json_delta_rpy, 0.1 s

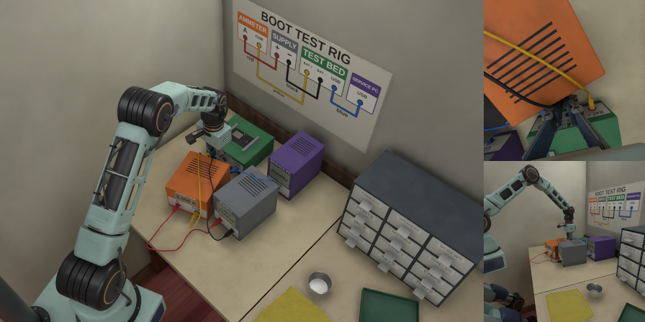R 604 -4 795, 0 0 -100, 31 95 0, 10. Base. Camera -216 -428 1902, 60 24 -76, 38 -92 1

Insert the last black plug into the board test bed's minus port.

{"arm": {"position": {"x": 1.2, "y": -0.6, "z": -0.2}, "rotation": {"roll": 0.1, "pitch": -0.2, "yaw": 0.0}, "grip": 0.00}}
